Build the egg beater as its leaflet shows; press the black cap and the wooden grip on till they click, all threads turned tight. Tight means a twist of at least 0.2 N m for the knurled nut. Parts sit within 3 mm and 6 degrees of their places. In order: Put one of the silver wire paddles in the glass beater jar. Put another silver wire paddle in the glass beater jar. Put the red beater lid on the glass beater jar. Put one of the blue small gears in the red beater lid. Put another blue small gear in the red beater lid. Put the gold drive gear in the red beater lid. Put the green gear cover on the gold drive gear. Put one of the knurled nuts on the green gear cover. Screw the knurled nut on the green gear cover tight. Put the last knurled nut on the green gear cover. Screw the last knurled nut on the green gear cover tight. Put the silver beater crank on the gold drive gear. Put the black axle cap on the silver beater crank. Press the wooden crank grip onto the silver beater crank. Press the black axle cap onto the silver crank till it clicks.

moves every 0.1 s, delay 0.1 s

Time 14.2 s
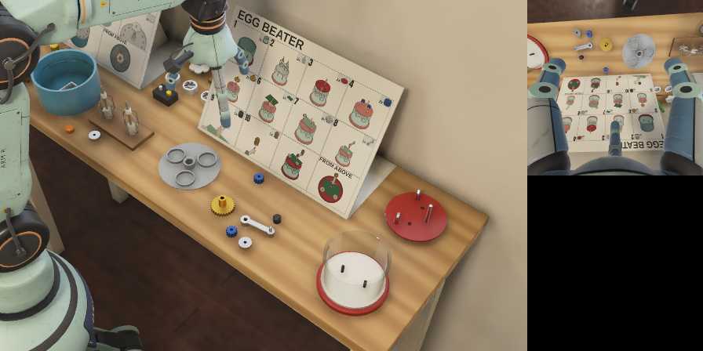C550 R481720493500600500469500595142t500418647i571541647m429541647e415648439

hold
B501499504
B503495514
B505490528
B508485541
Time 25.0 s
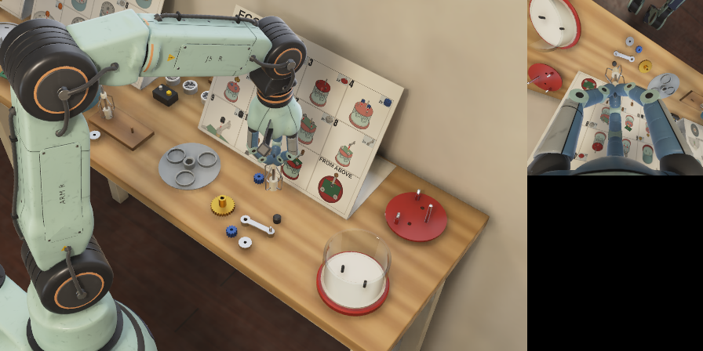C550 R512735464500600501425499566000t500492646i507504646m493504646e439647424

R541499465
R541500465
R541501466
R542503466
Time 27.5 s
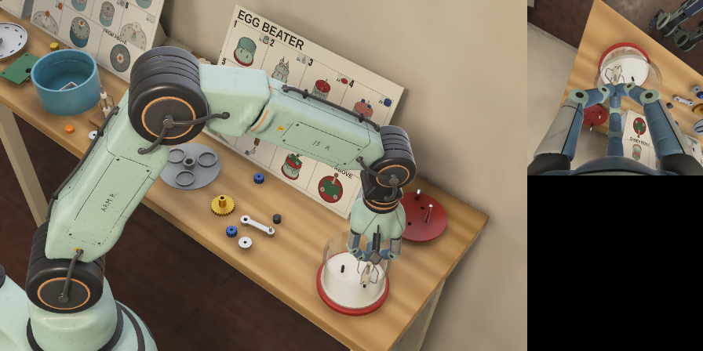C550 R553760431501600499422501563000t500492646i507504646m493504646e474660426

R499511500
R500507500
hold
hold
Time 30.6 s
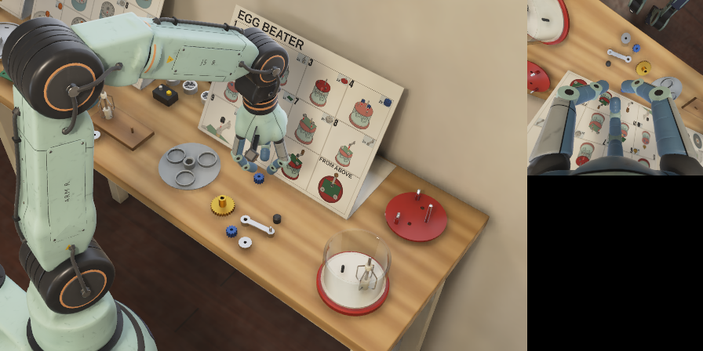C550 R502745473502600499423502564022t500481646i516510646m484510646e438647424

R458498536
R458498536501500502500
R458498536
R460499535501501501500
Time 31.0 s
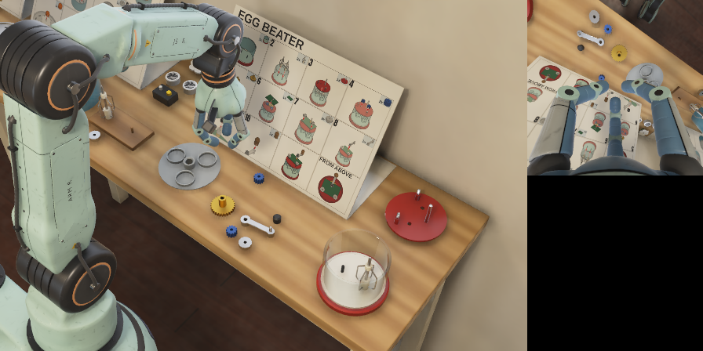C550 R483743488502600499423502564022t500481646i516510646m484510646e436647423

R459500536
R458501536
R458501536
R458501536
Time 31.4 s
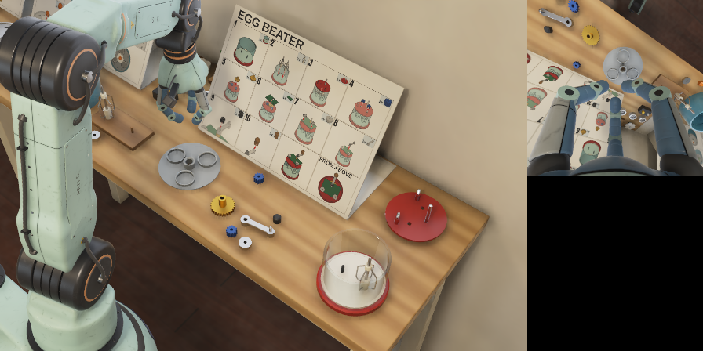C550 R465743503502600499423502564022t500481646i516510646m484510646e437648428

R459502536
R459503536
R459504536501500502500
R458505536
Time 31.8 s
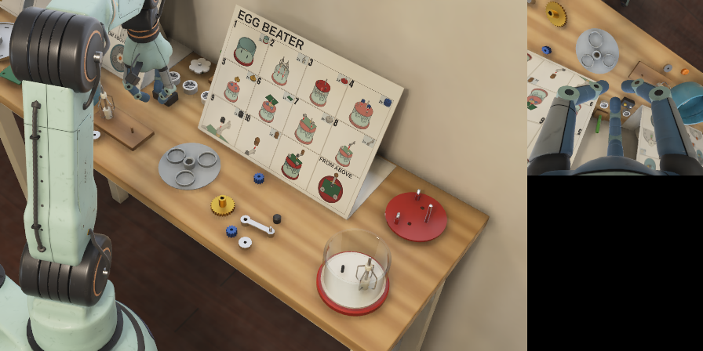C550 R447743518502600499423502564022t500481646i516510646m484510646e437650438

R458506536501501501500
R458508536
R459510535
R462513533
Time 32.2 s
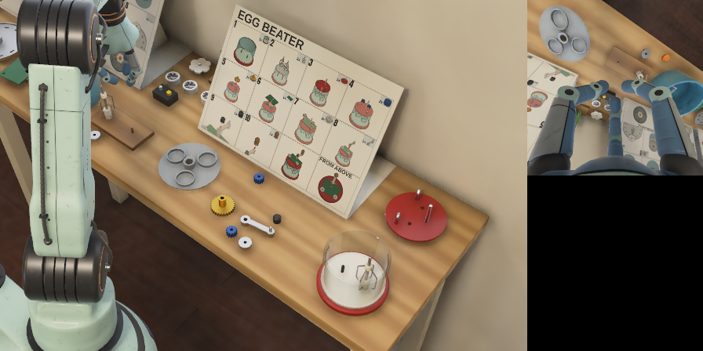C550 R428746533501600499424501565022t500481646i516510646m484510646e434656452

R467516529
R479518519
R490517509
R497510503
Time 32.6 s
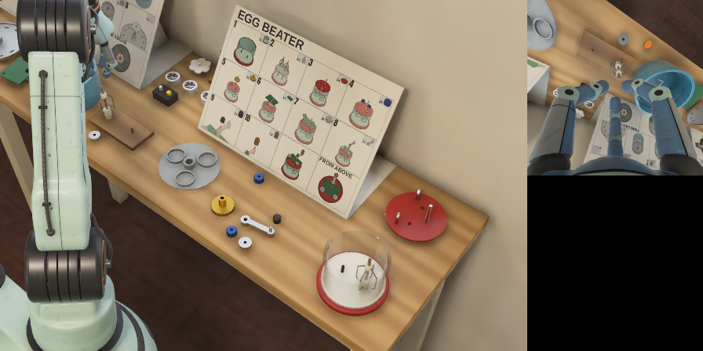C550 R415752545501600499424501565022t500481646i516510646m484510646e428662464

hold
R500500500
hold
hold
R500506500
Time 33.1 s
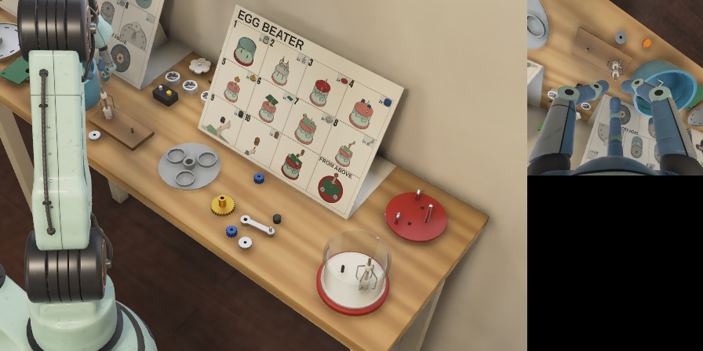C550 R414755546500600500424500565022t500481646i516510646m484510646e428663465

R500513500
R499518500
R499519500
R500518500
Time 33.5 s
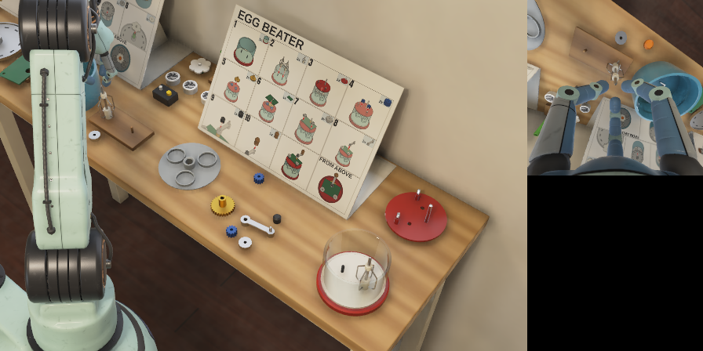C550 R413759546500600500424500565022t500481646i516510646m484510646e428664467

R500514499t500504500i497498500m503498500
R500508500
R500504500t500504500i496498500m503498500
R500502500t500504500i496498500m504498500
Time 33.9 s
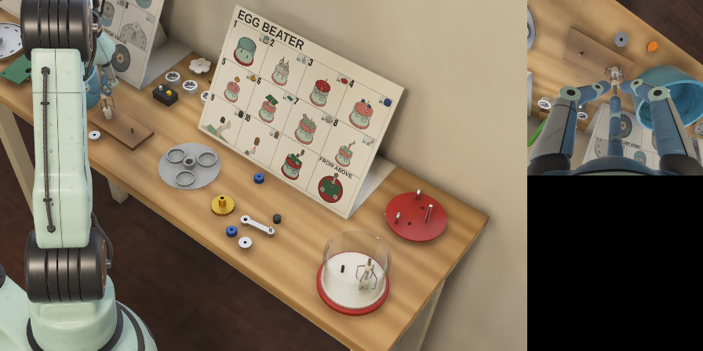C550 R413765546500600500424500565018t500483646i515509646m485509646e427666469

R500501500t500504500i496498500m504498500
Rt500504500i496498500m504498500
Rt500504500i496498500m504498500
Rt500504500i496498500m504498500
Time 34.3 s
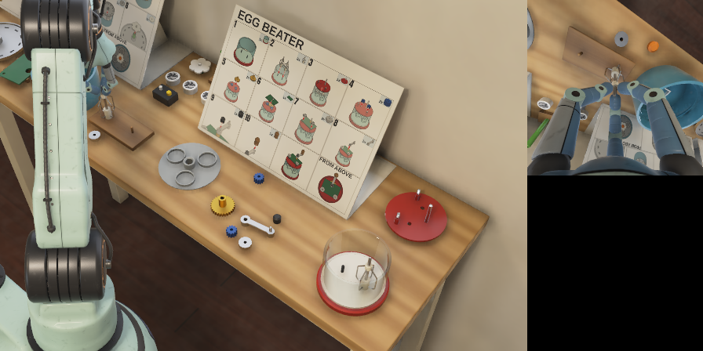C550 R413766546500600500424500565008t500488646i511506646m489506646e427666469

Rt500504500i496497500m504498500
Rt500501500i500499500m500499500
Rt500506497i492495495m507495495
R500499500t500511493i485491489m515491489
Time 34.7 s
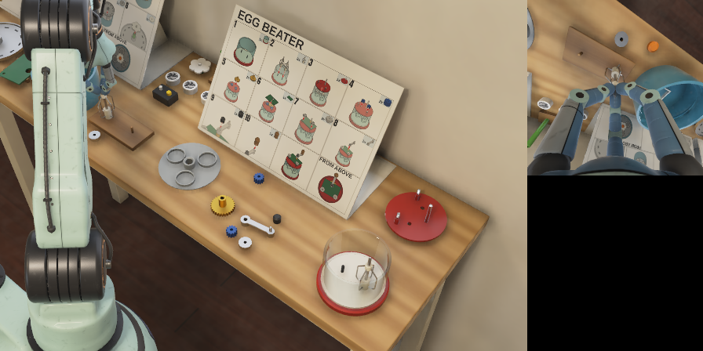C550 R413766546500600500424500565003t500491647i508505647m492505647e427666469

R500491500t500516490i480489485m520489485
R501481500t500515491m518490487
R505476496i482490487
R511475491
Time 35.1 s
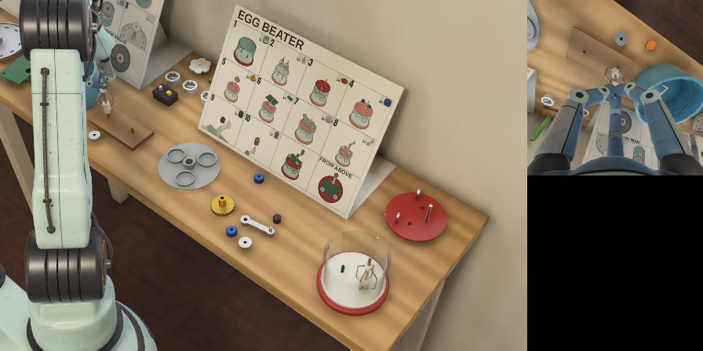C550 R414759545500600500424500565000t500492646i507504646m493504645e428664466

R522476481
R532478473
R538481467
R540484466
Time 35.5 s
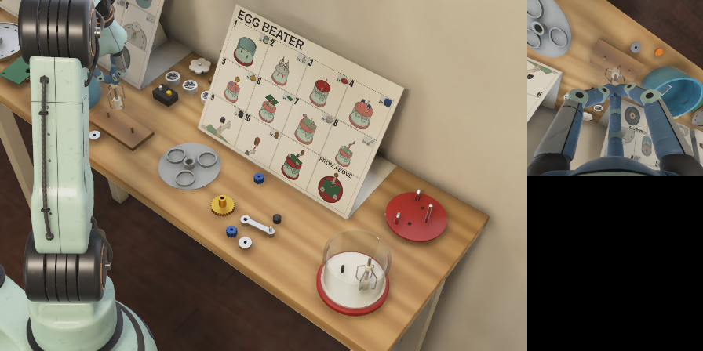C550 R427750534500600501424499565000t500492646i507504646m493504645e433656453

R542486466
R541487466
R541489465500501499500
R542490465
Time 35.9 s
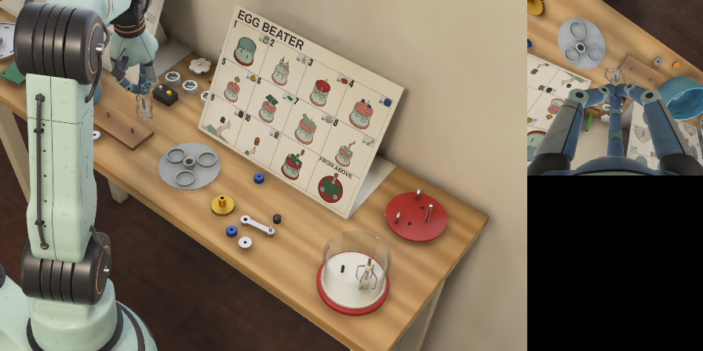C550 R443744521500600501424499565000t500492646i507504646m493504645e437652442

R542490465
R542491465499500500500
R543492464
R542493465
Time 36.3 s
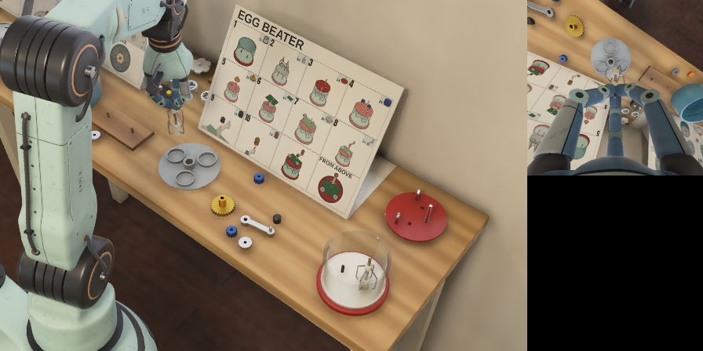C550 R462740506499600502425498566000t500492646i507504646m493504645e437648429

R543494464
R543494465499501499500
R543494464
R543495465
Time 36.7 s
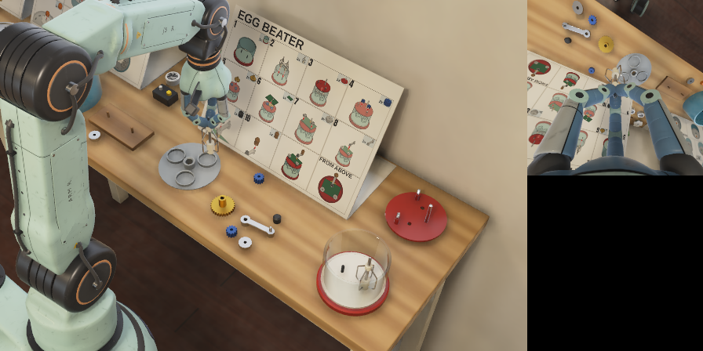C550 R480738490499600502425498566000t500492646i507504646m493504645e435647422

R543496465
R544497464
R544497464
R543498464
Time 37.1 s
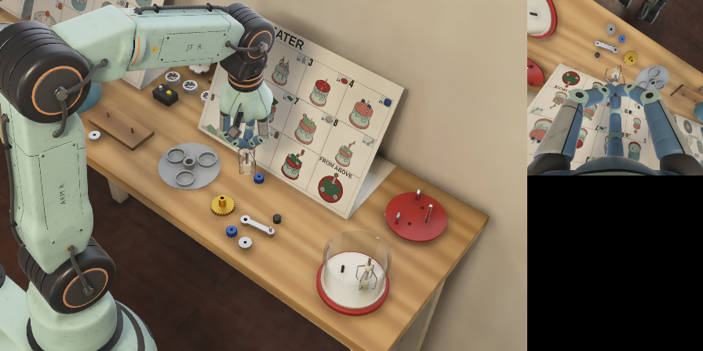C550 R499736475499600502425498566000t500492646i507504646m493504645e435647422

R543499464
R544500464
R544501464499501499500
R544502464
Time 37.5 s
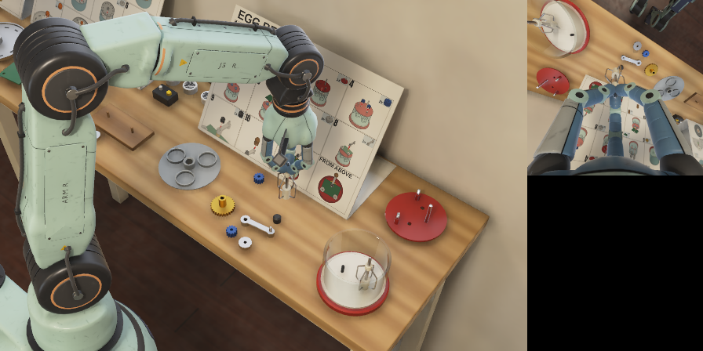C550 R520735457499600502425498567000t500492646i507504646m493504645e444648425

R544505464
R542508465
R536512469
R529517476
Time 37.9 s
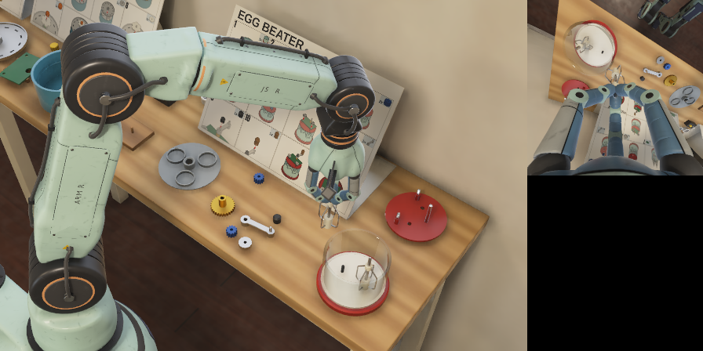C550 R538738443499600501426499567000t500492646i507504646m493504645e457652426

R517524487
R506528496
R501526499
R500521500
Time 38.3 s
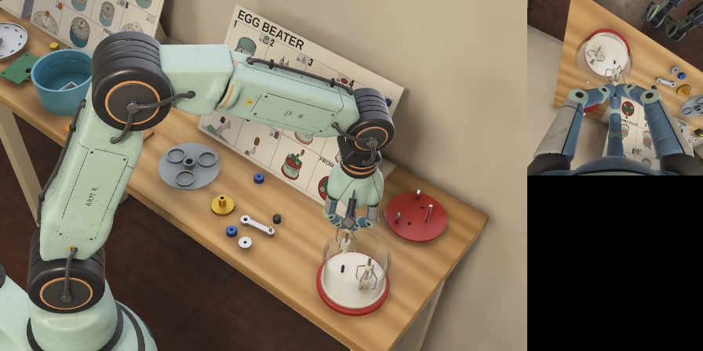C550 R543749439500600501426499567000t500492646i507504646m493504645e463655427

R500512500
hold
hold
Ri483489488m517489488
hold
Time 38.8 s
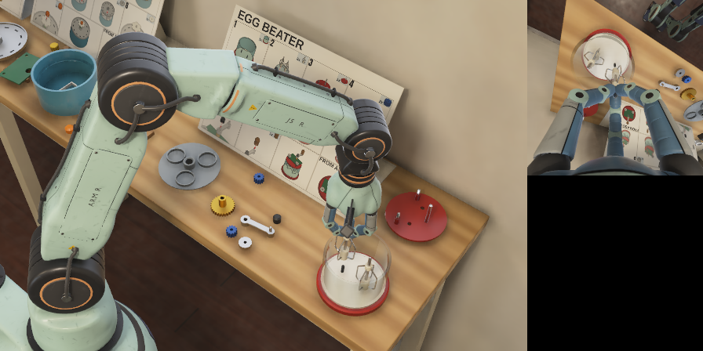C550 R542752439500600501426499567000t500492646i507504646m493504645e464655427

hold
R500507500
R500514501499500500500
R501517501499499499500
R500517501499499499500
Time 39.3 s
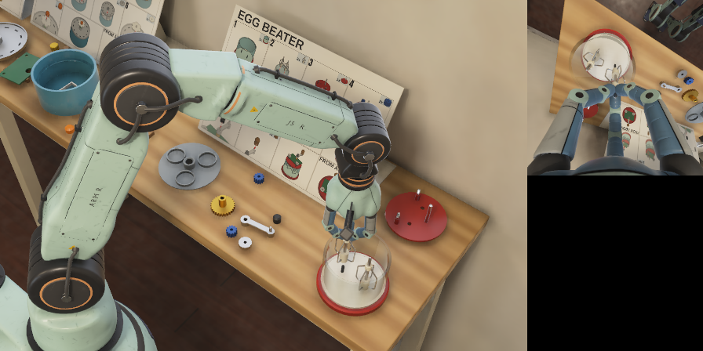C550 R543755439500600500426500567000t500492646i507504646m493504645e465656427

R499515500
R500513500
R500512500
R500510500
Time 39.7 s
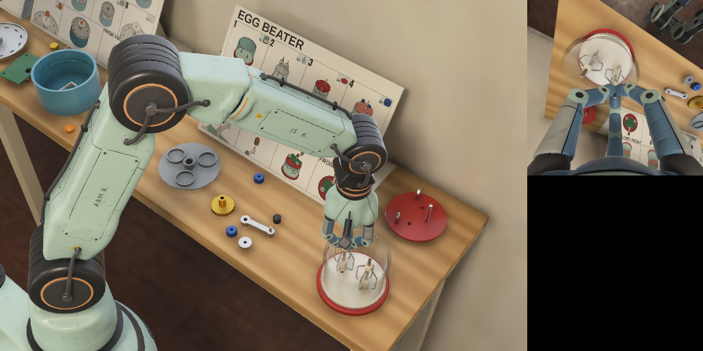C550 R543762439501600499425501566000t500492646i507504646m493504645e468657428

R500506500
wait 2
Rt500508496i491494495m509494495
Rt500501500i499500500m501500500
R500501500t500498500i502501500m498501500
Rt500496500i503502500m496502500
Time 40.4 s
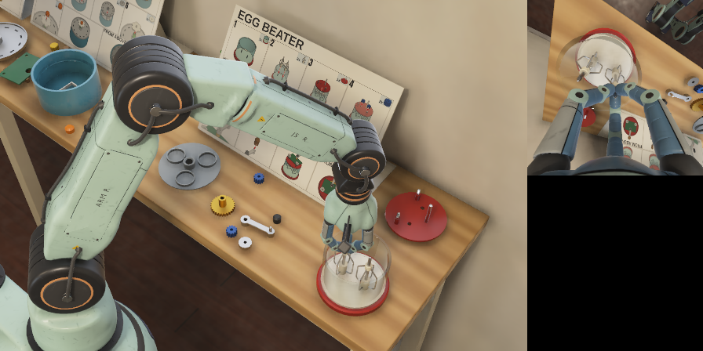C550 R543765439501600499425501566002t500491646i508505646m492505646e469658428

Rt500494500i505503500m495503500
Rt500493500i506503500m494503500
R500499499t500496500i504502500m496502500
Rm498501500
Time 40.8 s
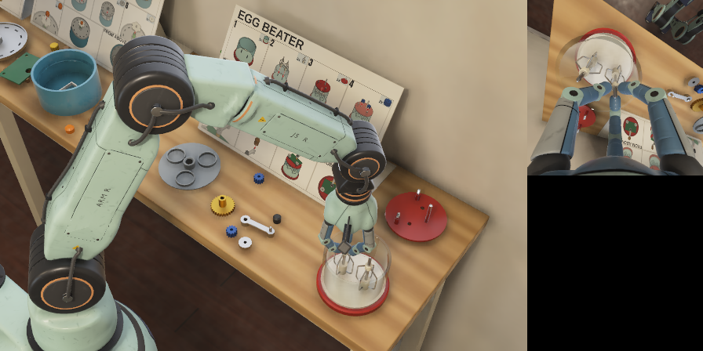C550 R543765439501600499425501566014t500484646i513508646m487508646e469658428

Ri501500501m499500501
Rm500500501
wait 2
R500498500
R500495501
R500492500
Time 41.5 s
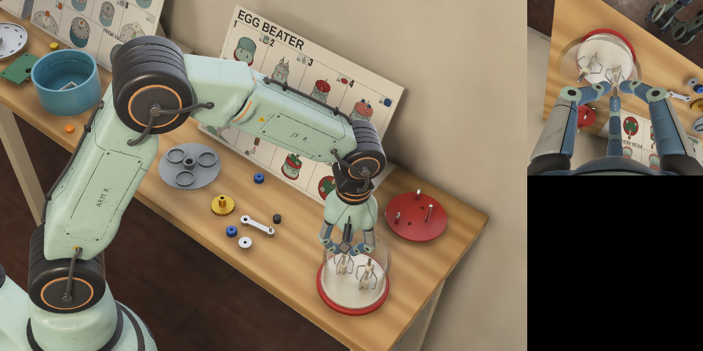C550 R543764439501600499425501566017t500484646i514508647m486508647e469658428

R500490500t500494501i505503500m495503500
R500487500t500482501i515509500m484509500
R500484501t500471500i525515500m475515500
R502483502500502500500t500464500i532519500m468519500
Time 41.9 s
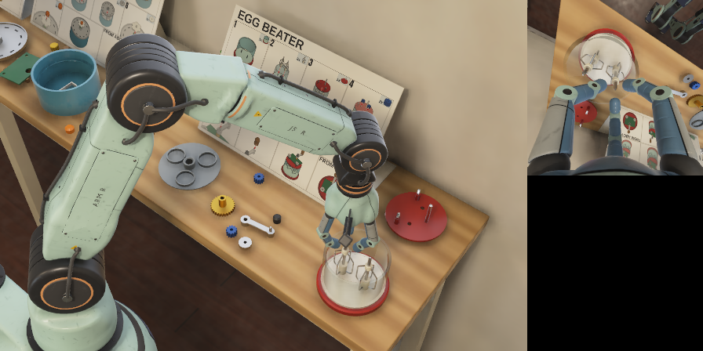C550 R543758440501600499425501566046t500468647i526515647m474515647e466656428

R505483504500504500500t500462499i535520499m466520499
R507484506500506500500t500462499i534519499m467519499
R510484509500508500500t500474499i524514499m476514499
R513486511500509500500t500487499
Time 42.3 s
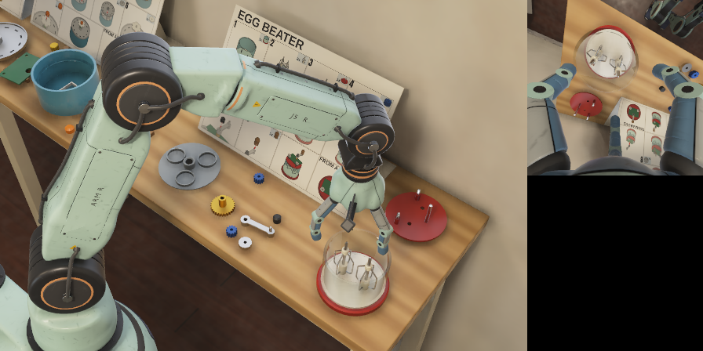C550 R545751442501600499430501572129t500426647i563536648m438536647e465656428

R514488512500509500500
R515489513500509500500
R516491513501509500500
R517493514501510500500
